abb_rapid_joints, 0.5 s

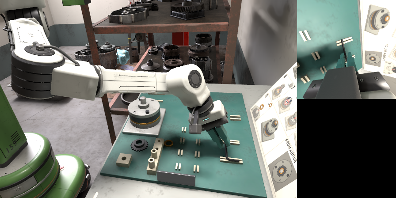R joints 57 86 -111 98 56 -51 -32, 970 -143 54, 50 -1 -87, 87 -2 50, 11. Torso joints 355. Base. Camera 893 -651 507, -22 83 -52, 97 21 -8
MoveAbsJ [56.5,86.1,-110.7,97.9,56.3,-51.3,-31.7], vmax, fine, tool0;
g_MoveTo 10.7;
Set_torso [355.3];
Set_base [0.0,0.0,0.0];

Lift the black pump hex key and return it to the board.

MoveAbsJ [56.6,84.7,-111.3,97.3,54.3,-50.6,-31.4], vmax, fine, tool0;
Set_base [0.1,0.0,0.0];
